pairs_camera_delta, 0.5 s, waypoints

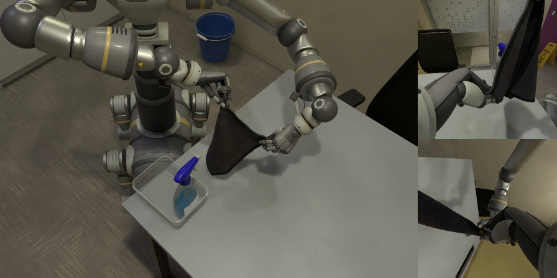R 43 -95 988, 52 82 25, 67 -57 47, 0, tips 14 36 105, 21 43 106, 5 40 105, -8 36 47, -18 35 43. L 167 13 1123, -56 22 80, 49 -68 54, 0, tips 13 -32 105, 21 -41 105, 5 -38 105, -8 -36 47, -18 -35 43. Camera 1119, 2 -59 -80

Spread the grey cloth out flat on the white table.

R: position x=+22 y=+17 z=-11 rotation rx=-3.2 ry=+3.6 rz=+3.5 thumb thumb_x=+5 thumb_y=+37 thumb_z=-23 index index_x=-7 index_y=-20 index_z=-11 middle middle_x=-2 middle_y=-17 middle_z=-12 ring ring_x=+0 ring_y=+0 ring_z=+0 little little_x=+0 little_y=+0 little_z=+0 | L: position x=+55 y=-22 z=-21 rotation rx=-9.0 ry=-2.2 rz=-18.7 thumb thumb_x=+5 thumb_y=-38 thumb_z=-23 index index_x=-8 index_y=+19 index_z=-10 middle middle_x=-3 middle_y=+17 middle_z=-12 ring ring_x=+0 ring_y=+0 ring_z=+0 little little_x=+0 little_y=+0 little_z=+0
